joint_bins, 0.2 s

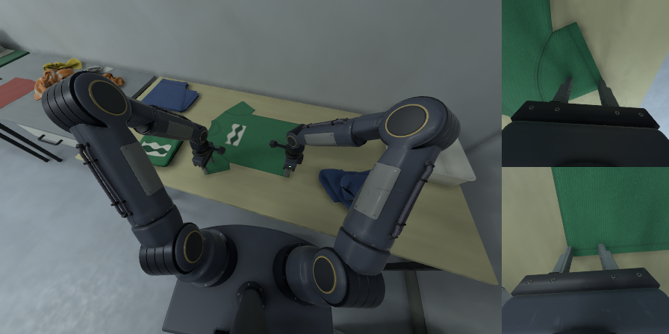R joints -4 47 13 100 -43 46 -35, 467 -102 20, 0 0 -100, 99 -15 0, 49. L joints 9 34 0 110 -34 37 -80, 430 266 20, 0 0 -100, -99 15 0, 49. Torso joints 447. Base. Head 8 58. Camera 41 10 687, 52 7 -85, 14 -99 0

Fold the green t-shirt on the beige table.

128 129 127 128 127 127 129 114 128 130 127 127 127 127 129 114 128 128 128 128 128 128
